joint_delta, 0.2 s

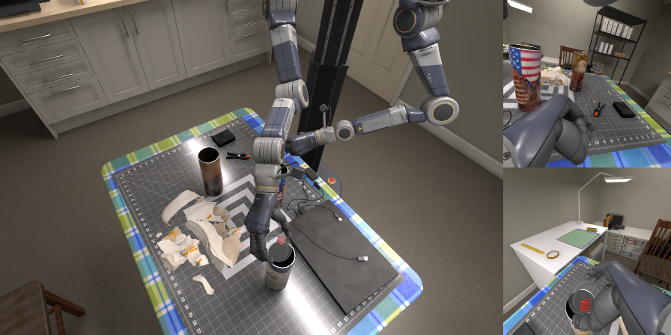R joints -19 55 32 47 -13 -47 34, 763 -87 248, 29 51 -81, 87 -49 1, 66, tips 15 7 124, 24 88 125, 7 87 125, -10 41 62, -22 40 55. L joints 44 38 -131 89 2 1 87, 255 -132 101, -40 -68 -62, -80 59 -13, 0, tips 21 -44 80, 18 -46 124, 6 -44 74, -10 -40 66, -22 -39 59. Torso joints 683. Camera 1061 -92 909, -62 -13 -77, -21 98 0

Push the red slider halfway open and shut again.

R497499499498497504505484t500508500i500495500m500498500r500501498l500500499 Lt500500501i499499500m500500500r500500501l500500500
